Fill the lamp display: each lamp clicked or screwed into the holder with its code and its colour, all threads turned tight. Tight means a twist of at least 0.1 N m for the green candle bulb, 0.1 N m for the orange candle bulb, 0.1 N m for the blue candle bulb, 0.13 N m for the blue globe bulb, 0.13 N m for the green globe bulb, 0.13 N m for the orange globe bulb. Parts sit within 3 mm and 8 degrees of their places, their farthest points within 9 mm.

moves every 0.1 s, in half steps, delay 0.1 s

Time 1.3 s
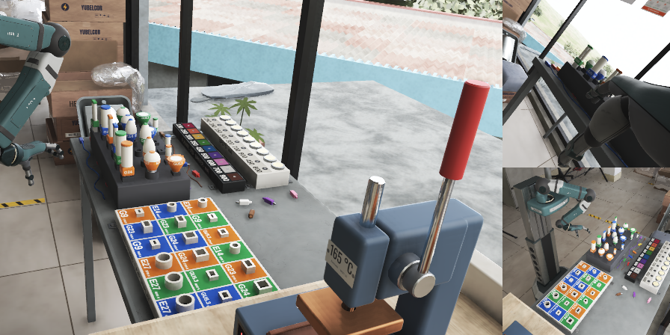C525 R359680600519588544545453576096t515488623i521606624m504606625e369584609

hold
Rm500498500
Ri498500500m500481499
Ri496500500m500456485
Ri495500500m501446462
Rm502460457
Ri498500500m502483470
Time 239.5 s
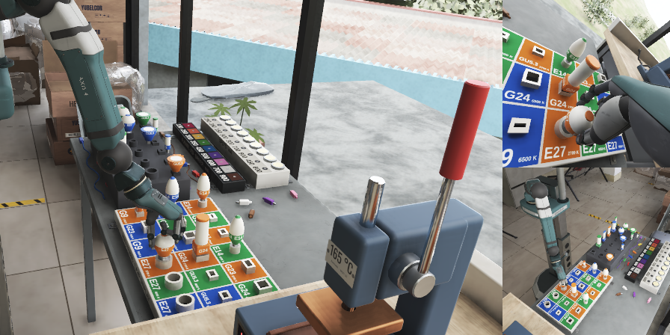C525 R467671503500600500599500488023t504519625i527571625m507545570e404537507

Rt513515497i492486497
Rt511517497i494485497
Rt509517497
Rt503498499i498502500
Rt501495499i500505500
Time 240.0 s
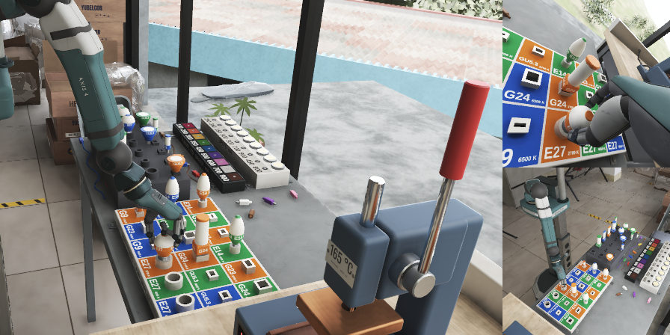C525 R467671503500600500599500488027t517517625i514573625m507545570e404537507

Rt498495500
Rt491497500i507503500
Rt483502500i515498500
Rt480507500i520494500
Rt485509500i515492500
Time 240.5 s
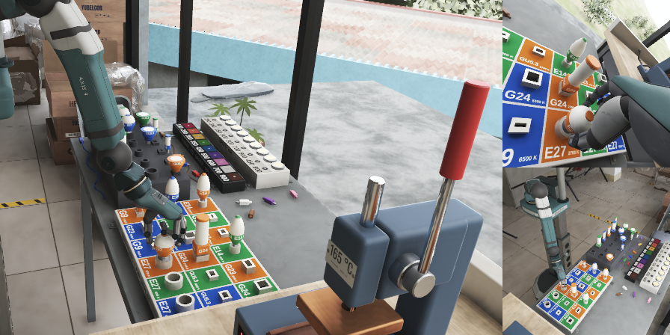C525 R467671503500600500599500488032t505514625i525577626m507545570e404537507

Rt496511500i505490499
Rt506515500i496486498
Rt510517499i491484496
Rt512511500i492487497
R500500500t513511500i492488497
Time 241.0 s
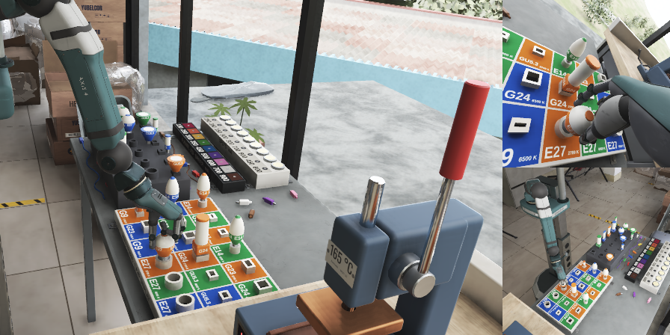C525 R467671503500600500599500488017t497524625i534567625m507545570e404537507

Rt514511499i492488496
Rt514512498i491488496
Rt515513498i490488496
Rt515514497i490487496
Rt515515496i491486496
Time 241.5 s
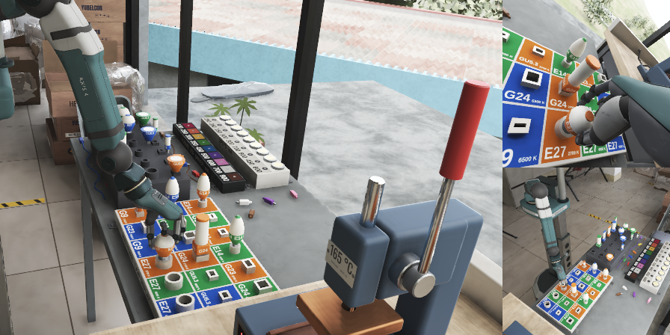C525 R467671503500600500599500488025t505518625i525572625m507545570e404537507

Rt513517496i493485496
Ri496484497
R497498499t503500500i497501500
Rt501497500i499504500
Rt500496500i499504500
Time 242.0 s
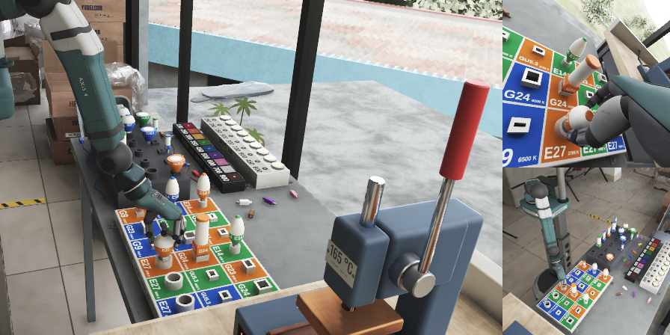C525 R467671503500600500599500488029t517516625i514575625m507545570e404537507

R500500500t495497500i504503500
Rt487500500i513500500
Rt480505500i519495500
Rt481508500i517492500
Rt491510500i509491500
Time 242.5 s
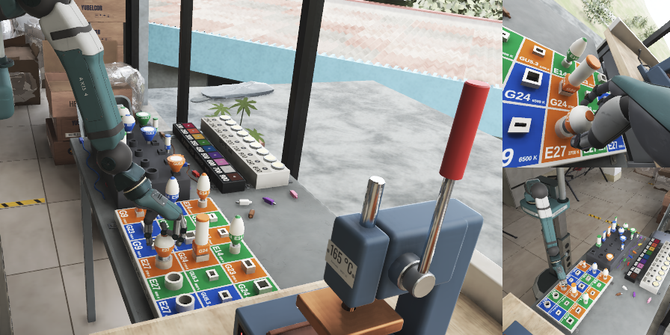C525 R467671503500600500599500488030t500515625i530576626m507545570e404537507

Rt503514500i499488499
Rt510517500i493484497
Rt513512500i492487497
hold
Rt513510499i492489496
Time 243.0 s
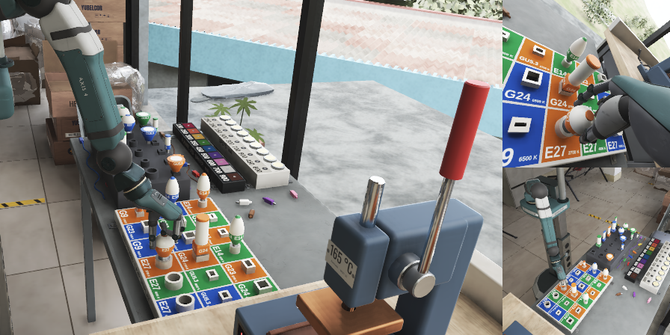C525 R467671503500600500599500488017t498524625i533567625m507545570e404537507

Rt513511498i491489496
Rt514512498i490489496
Rt515513497i490488496
Rt515514497i491487496
Rt514516496i493486496
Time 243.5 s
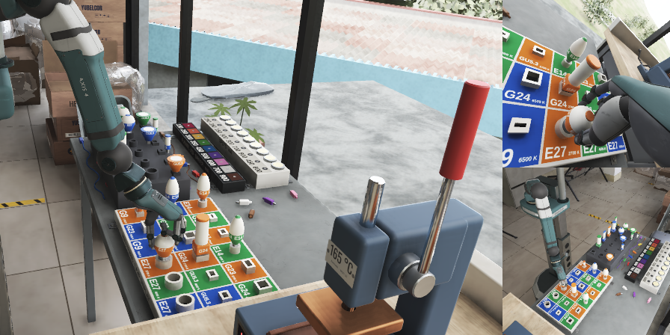C525 R467671503500600500599500488025t507518625i523572625m507545570e404537507

Rt512517497i495485497
Rt505500499i496501500
Rt503497499i498503500
Rt502495500i499505500
Rt498496500i501503500
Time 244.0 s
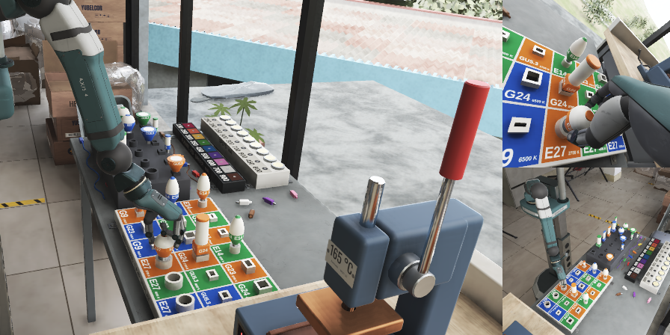C525 R467671503500600500599500488030t517515624i514576625m507545570e404537507

R499500498t490499500i509501500
Rt482503500i517497500
Rt480507500i519493500
Rt487509500i513492500
Rt498512500i503489499
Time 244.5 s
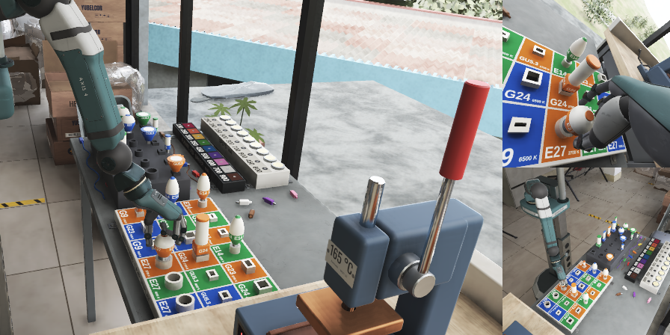C525 R467671503500600500599500488028t497516625i533574626m507545570e404537507

Rt507516500i494486498
Rt510517499i491484496
Rt512511500i492488497
Rt513510500
Rt514511499i492488496
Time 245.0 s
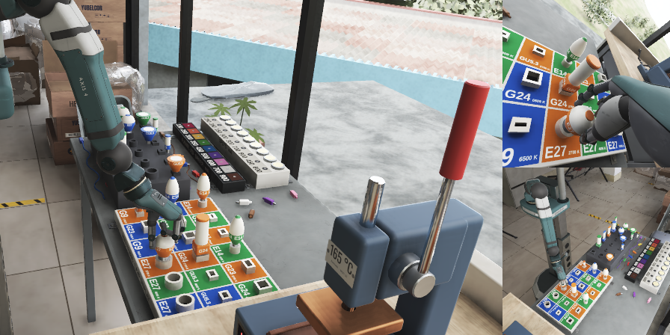C525 R467671503500600500599500488018t498523625i532568625m507545570e404537507

Rt514512498i491488496
Rt515513498i490488496
Rt515514497i490487496
Rt514515496i491486496
Rt512516496i493485496
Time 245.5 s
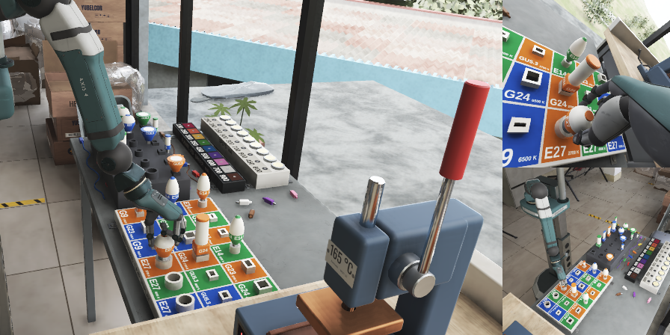C525 R467671503500600500599500488026t510518625i521573626m507545570e404537507

hold
Rt503499500i498502500
Rt501495500i499505501
Rt500495500i500505500
Rt493497500i506503500
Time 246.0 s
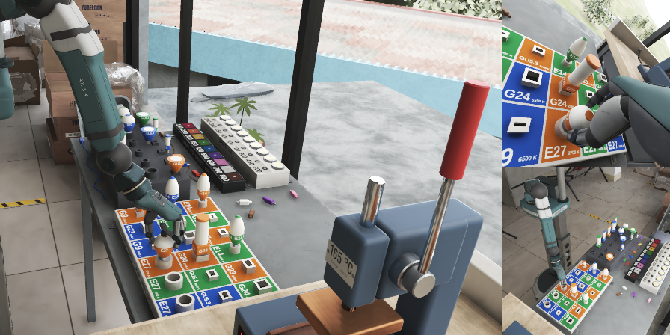C525 R467671503500600500599500488031t517515625i514577626m507545570e404537507

Rt485501500i514499500
Rt480506500i519494500
Rt483508500i517492500
Rt493510500i507490499
Rt504514500i497487498
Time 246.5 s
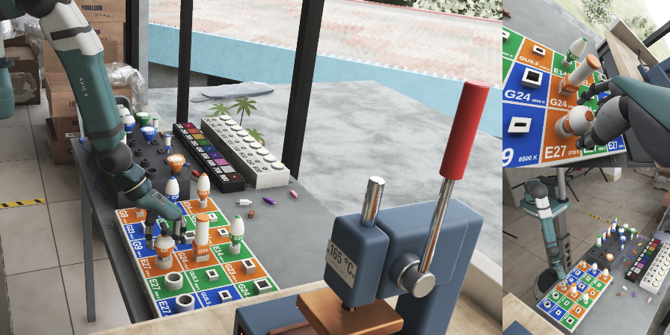C525 R467671503500600500599500488026t495518625i535572626m507545570e404537507

Rt510517499i492484496
Rt513512500i492487497
R500500500i492488497
Rt513510499i491488497
Rt514511498i491488496
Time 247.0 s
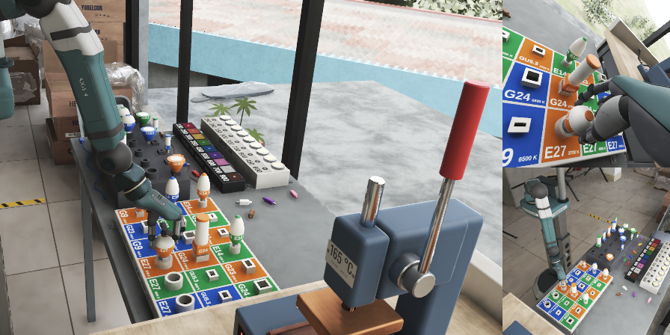C525 R467671503500600500599500488019t499522625i532568625m507545570e404537507

Rt514512497i490488496
Rt515514497i490488496
Rt515515497i491487496
Rt514516497i493486497
Ri495485497
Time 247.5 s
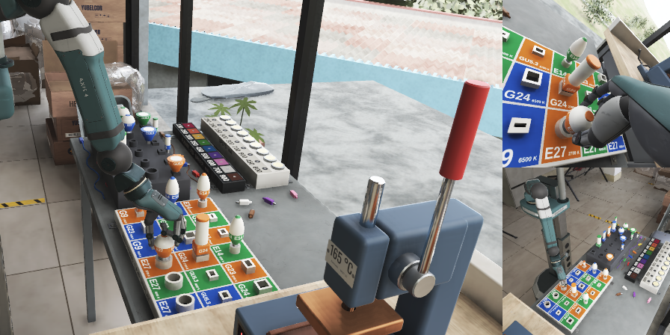C525 R467672503500600500599500488027t511517625i519573625m507545570e404538507

Rt504500499i496501500
Rt502497499i498503500
Rt501496500i499504500
Rt497497500i503503500
Rt488499500i511500500
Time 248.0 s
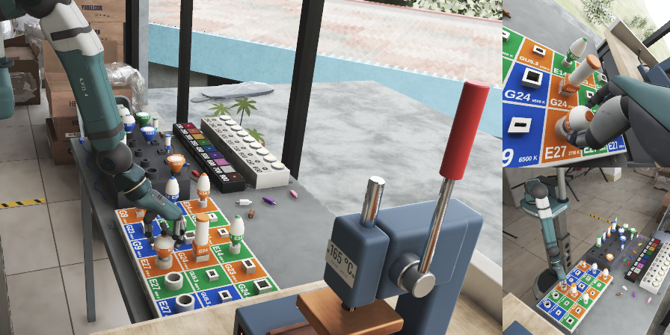C525 R467671503500600500599500488033t517513624i513578625m507545570e404537507

Rt481504500i518496500
Rt481508500i519493500
Rt489509500i511492500
Rt500513500i501489499
Rt508516500i493485497
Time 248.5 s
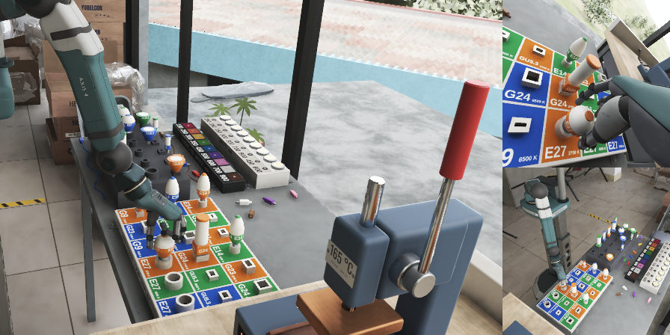C525 R467671503500600500599500488022t495520625i536570626m507545570e404537507

Rt510516499i491484496
Rt513511500i493488497
R500500500t513510500i492488497
Rt514510499i491489496
Rt515511498i491489496
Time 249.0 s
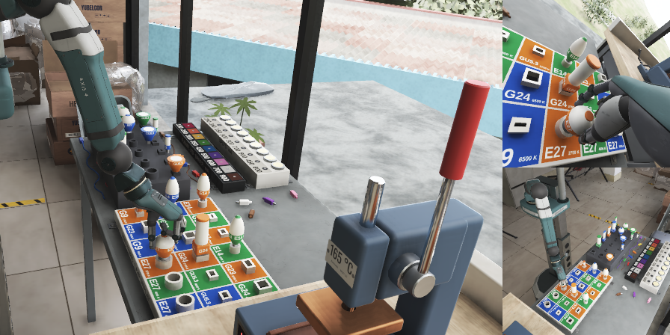C525 R467671503500600500599500488019t499522625i531568625m507545570e404537507

Rt515513497i491488496
Rt515514497i491487496
Rt514515497i492486497
Rt512516497i494486497
Rt510517496i497485497
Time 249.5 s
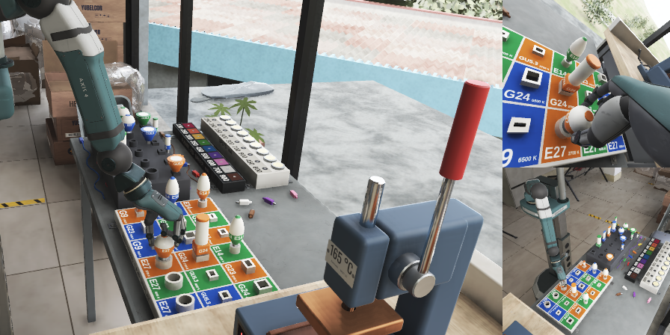C525 R467672503500600500599500488027t513517625i518573625m507545570e404538507

Rt503498500i497502500
Rt501495500i498505500
Rt499495500i501505500
Rt492497500i508503500
R499500498t484502500i516498500
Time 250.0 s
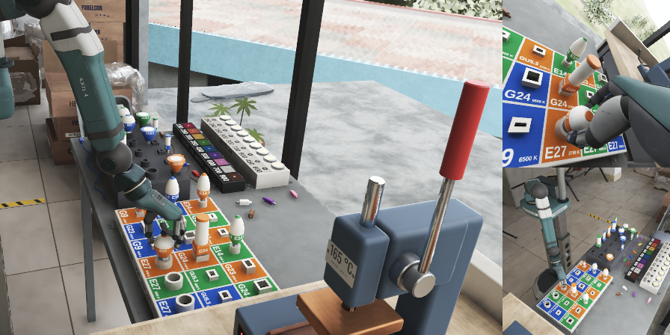C525 R467672503500600500599500488034t516513625i514578625m507545570e404537507

Rt480507500i519494500
Rt485509499i514492499
Rt495511499i504490499
Rt505515500i496486498
Rt510516499i492484497
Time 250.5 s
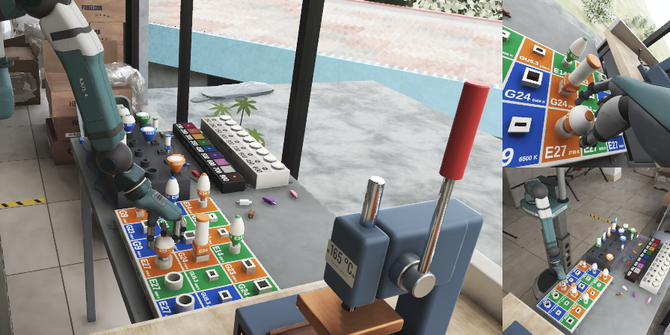C525 R467672503500600500599500488019t495523624i535569625m507545570e404537507

Rt513511500i493487497
Rt513511500i492488497
Rt514511499i491488496
Rt514512498i490488496
Rt515513498i490488496
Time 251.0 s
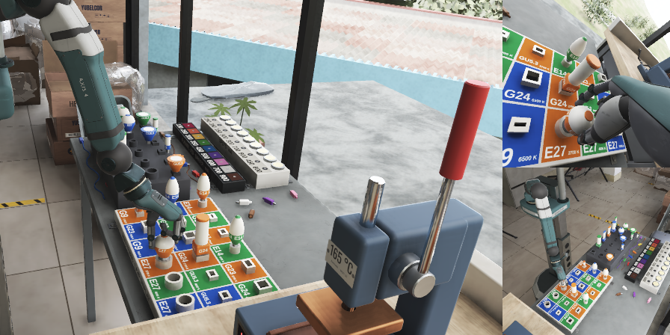C525 R467672503500600500599500488022t501521625i531570625m507545570e404538507

Rt515514497i490487496
Rt514515496i491486496
Rt512516496i493485496
Rt509517497i496484497
Rt503499500i497501500
